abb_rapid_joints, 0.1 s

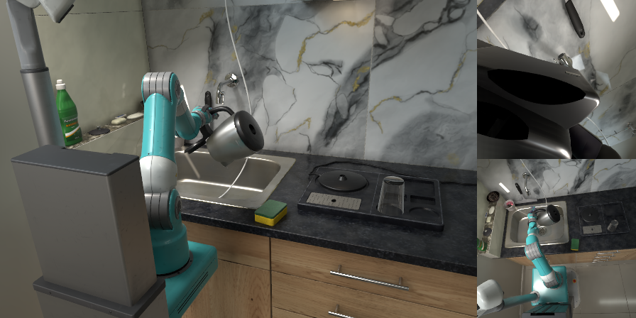R joints -18 22 113 32 -55 -55, 621 127 248, 100 9 1, -8 84 53, 0, tips 0 0 109, 10 -28 44, -10 -28 44. Torso joints 474. Camera -629 -535 594, 85 38 -36, 39 -92 -5
MoveAbsJ [-17.7,22.2,113.0,31.9,-55.1,-55.5], vmax, fine, tool0;
g_MoveTo 0.0;
Set_thumb [0.0,0.4,109.0];
Set_index [9.7,-28.4,43.6];
Set_middle [-9.7,-28.1,44.4];
Set_torso [474.4];

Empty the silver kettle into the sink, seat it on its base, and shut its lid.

MoveAbsJ [-16.9,21.4,113.3,30.8,-53.3,-51.1], vmax, fine, tool0;
Set_thumb [0.0,-1.8,109.3];
Set_index [9.7,15.6,20.6];
Set_middle [-9.7,0.3,21.1];
